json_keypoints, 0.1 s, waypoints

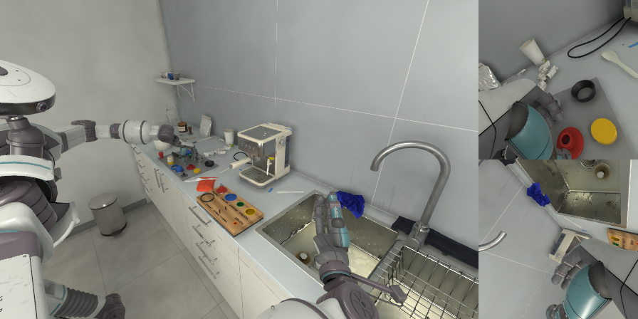R 682 -590 325, 52 48 70, 47 53 -71, 36, tips 21 30 153, 34 86 155, 9 86 155. L 742 404 63, 0 0 -100, -96 -26 0, 47, tips 21 -24 153, 34 -91 155, 9 -92 154. Base. Camera 217 -811 696, 55 71 -45, 77 -63 -5
{"right": {"points": [619.6, -648.5, 240.2, 668.8, -605.1, 344.5, 695.0, -575.5, 304.8], "thumb": [21.4, 29.7, 153.3], "index": [33.7, 85.7, 154.7], "middle": [8.9, 86.4, 154.8]}, "left": {"points": [742.7, 403.4, 182.9, 709.8, 394.8, 63.0, 774.6, 412.5, 62.8], "thumb": [20.9, -24.2, 152.9], "index": [33.8, -91.3, 154.8], "middle": [9.3, -92.1, 154.2]}, "base": [0.0, 0.0, 0.000]}

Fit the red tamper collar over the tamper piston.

{"right": {"points": [619.6, -648.5, 240.6, 669.1, -604.8, 344.7, 695.1, -574.8, 304.2], "thumb": [21.3, 29.6, 153.3], "middle": [9.0, 87.3, 155.1]}, "left": {"points": [742.5, 402.8, 182.8, 709.4, 394.6, 62.9, 774.5, 412.3, 62.7], "thumb": [21.0, -23.9, 152.9], "index": [33.8, -90.3, 154.8], "middle": [9.3, -92.2, 154.1]}, "base": [-0.4, 0.5, 0.000]}
